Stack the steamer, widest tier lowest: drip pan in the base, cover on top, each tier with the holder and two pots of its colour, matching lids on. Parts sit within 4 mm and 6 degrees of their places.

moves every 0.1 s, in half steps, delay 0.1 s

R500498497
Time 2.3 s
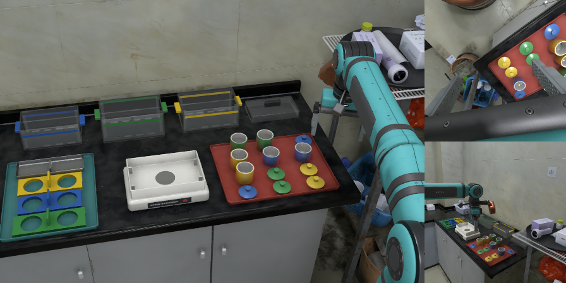C540 R591715519500600500401500517110

B501504500
B502516500
B504531500
B505545500
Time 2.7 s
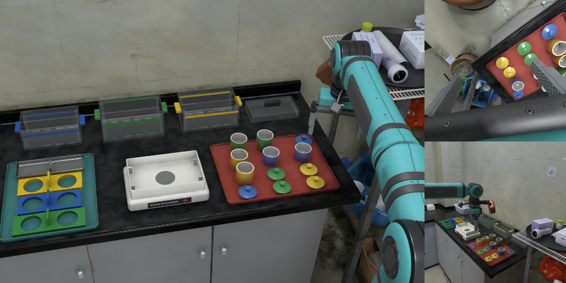C540 R587715520500600500401500517110

B506553501
B507556501
B507555500
R501498498 B506548500
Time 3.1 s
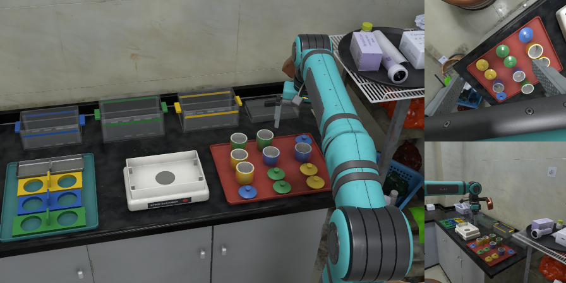C540 R564715527500600500401500517110

B504537500
B503523501
hold
hold
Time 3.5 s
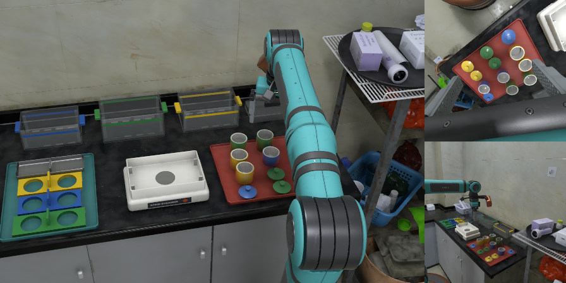C540 R550715531500600500401500517110

hold
hold
hold
hold
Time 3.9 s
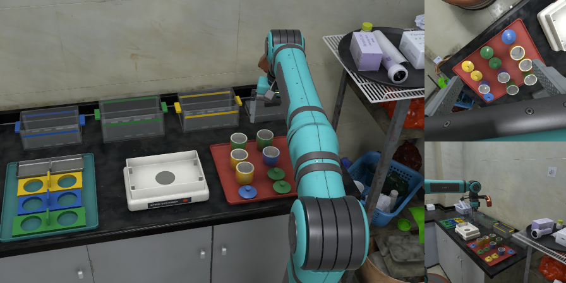C540 R551715531500600500401500517110

hold
R476506502500498500460
R448514505500496500460
R414524510500494500460
R392532513500492500460
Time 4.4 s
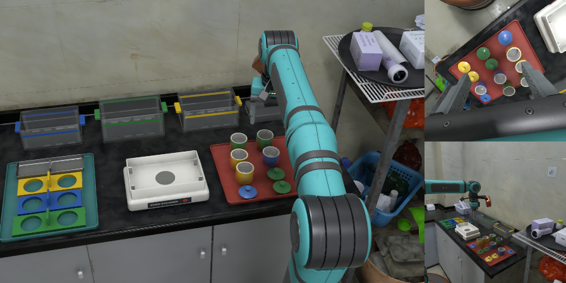C540 R545717532500600500401500515069

R376536513502492501470
R369540516502492501500
R367540516500492503500
R367540516499490502500
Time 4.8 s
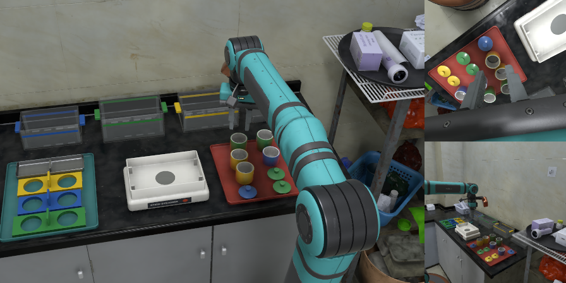C540 R525724534501600500401501511032

R367540516499490502500
R367540516502490501500
R367540516500492503500
R367540516500492503500
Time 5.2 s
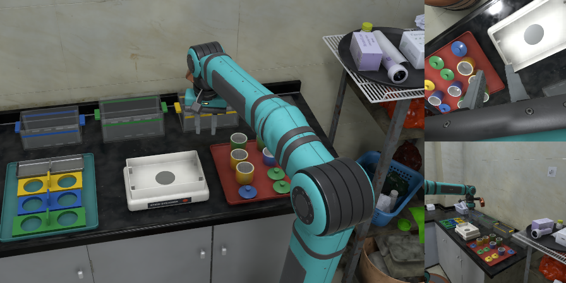C540 R501731537501600500400501505032

R367540516499492502500
R367538516500490503500
R368540517500490503500
R368540517502490501500
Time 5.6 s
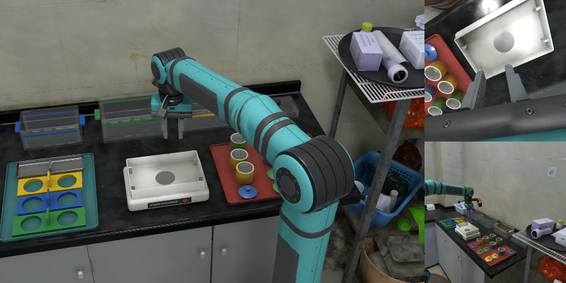C540 R478738540500600500400500499032

R368540517500492500500
R367538516500492500500
R368538517500492503500
R368538517500490503500
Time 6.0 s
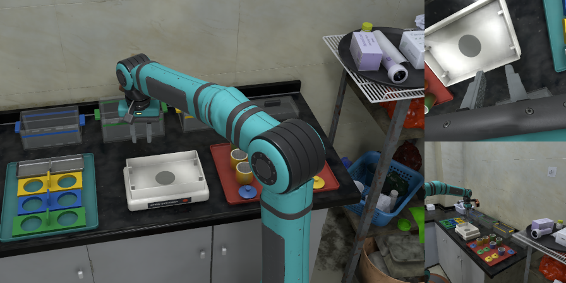C540 R455745544501600500400501494032

R369540516500490503500
R368540517499490502500
R368538517499492502500
R368538517500492500500
